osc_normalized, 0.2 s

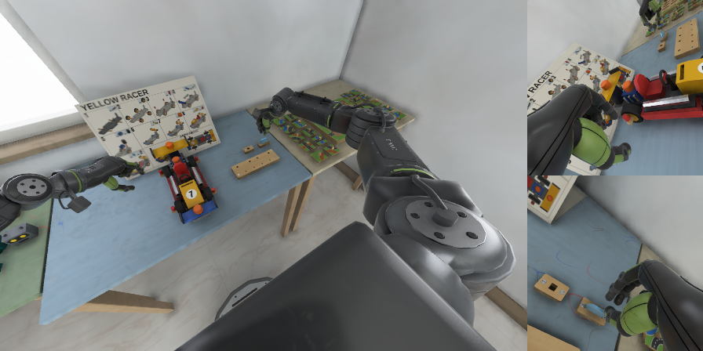R 647 -391 77, 0 0 -100, 100 0 0, 7, tips 16 38 122, 23 59 124, 6 60 124, -10 40 63, -21 39 57. L 600 129 129, 22 -26 -94, -52 79 -34, 24, tips 15 -20 124, 15 -74 125, 6 -44 74, -10 -40 66, -22 -39 60. Base. Camera 88 -41 588, 53 -33 -78, -53 -85 0

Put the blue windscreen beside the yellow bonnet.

[0.003, 0.012, -0.111, 0.007, -0.016, 0.014, 0.63, 0.000, 0.000, 0.000, 0.000, 0.000, 0.000, 0.000, 0.000, 0.000, 0.000, 0.000, -0.007, 0.000, 0.000, -0.008, 0.000, 0.000, 0.000, 0.000, 0.000, 0.000, 0.50, 0.000, 0.000, 0.000, 0.000, 0.000, 0.000, 0.000, 0.000, 0.000, 0.000, 0.000, 0.000, 0.000, 0.000, 0.000, 0.000, 0.000, 0.000]
